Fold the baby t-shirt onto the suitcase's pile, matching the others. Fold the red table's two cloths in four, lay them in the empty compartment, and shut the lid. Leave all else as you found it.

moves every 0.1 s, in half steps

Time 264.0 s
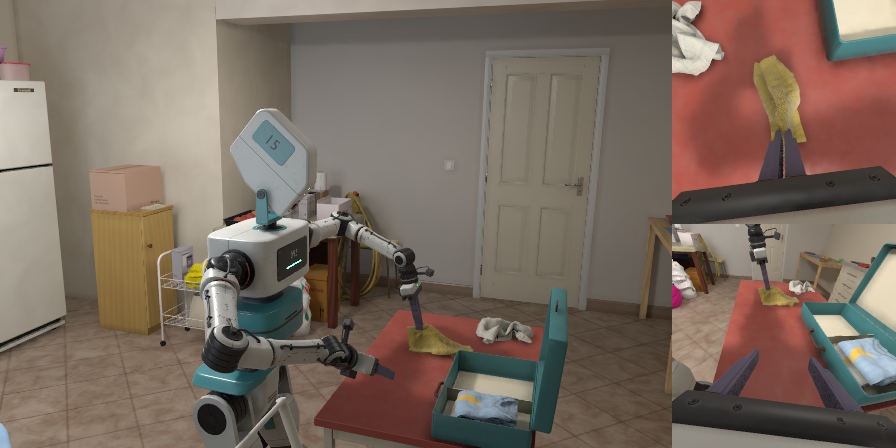C512 R530690644550553568581500441091e439633553 L578704758523597491465500406004e504618809

L441526522503500510500
L442526524503502510500
L449524520503502510500
L454522516503500510500
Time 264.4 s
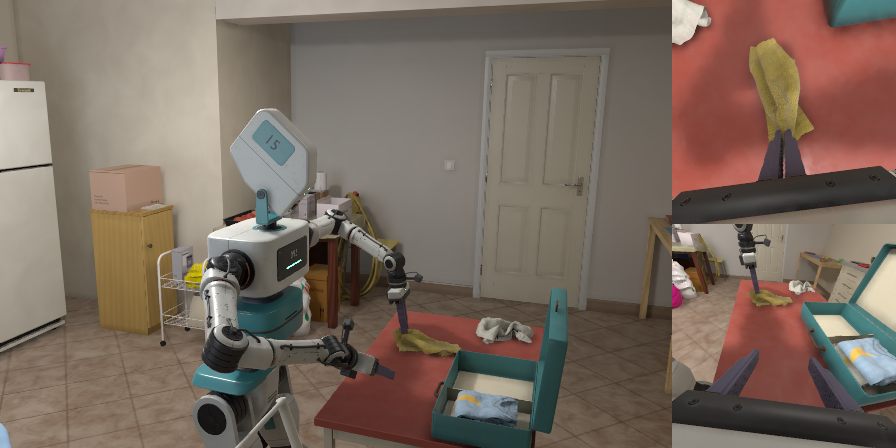C512 R530690644550553568581500441091e439633553 L565710764516598494464500407004e498616811

L458522516503500510500
L462522514502500508500
L476514510
L492504502501500502500
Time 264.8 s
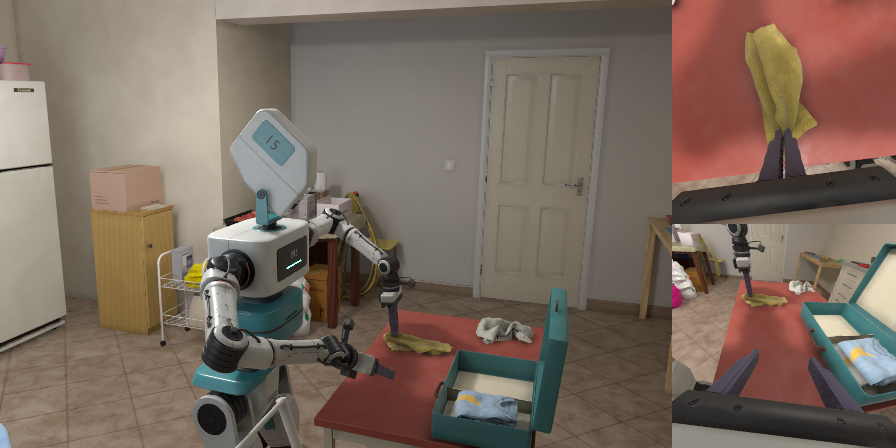C512 R530690644550553568581500441091e439633553 L556715767510599496465500406004e496616812

hold
hold
L499506503
L497510502500500500516
